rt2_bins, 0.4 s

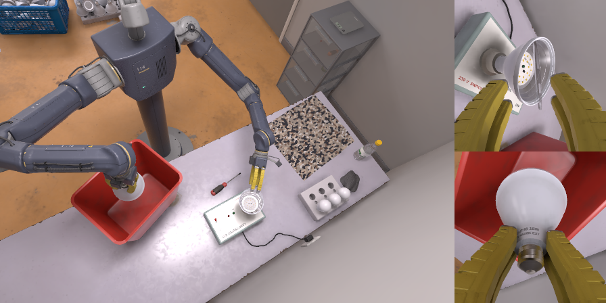R 458 -400 477, -3 -12 -99, 81 57 -9, 30. L 773 52 237, 54 -64 -55, 35 -42 84, 50. Camera 823 -402 1473, -20 35 -91, 68 72 13

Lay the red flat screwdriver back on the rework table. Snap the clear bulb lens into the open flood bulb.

0 128 128 128 128 128 128 205 128 129 123 128 128 128 82
